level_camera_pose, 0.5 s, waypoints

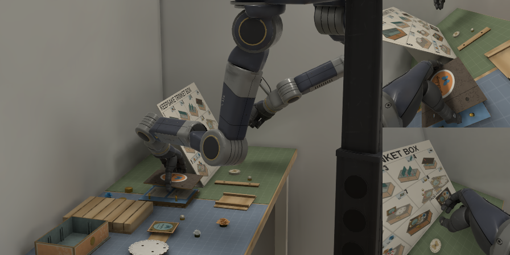R 157 538 2134, -64 76 -4, -6 1 100, 15, tips 16 32 124, 24 62 125, 7 62 125, -10 40 66, -21 39 60. L -62 629 1852, 8 100 3, -28 5 -96, 96, tips 16 23 116, 21 -120 116, 4 -119 118, -12 -120 114, -28 -109 99. Base. Camera 678, -1 24 97, 100 2 0
R539634784436576496494501600015t500500500i500500500m500500500r500500500l500500500 L485657713508600503472505404096t500500500i500500500m500500500r500500500l500500500 B500500500

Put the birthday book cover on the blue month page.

R539634783436576496495501600015m500501500 L483659710510599502472505404096t497496501i500512504m501508502r500505502
